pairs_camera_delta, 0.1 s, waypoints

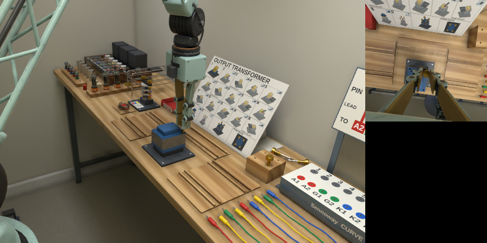R 3 -4 1131, -3 89 45, 55 39 -73, 24. Camera 639, 5 -89 -45

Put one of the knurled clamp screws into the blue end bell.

position x=+0 y=+0 z=+0 rotation rx=-0.4 ry=-0.7 rz=+0.4 grip=+10
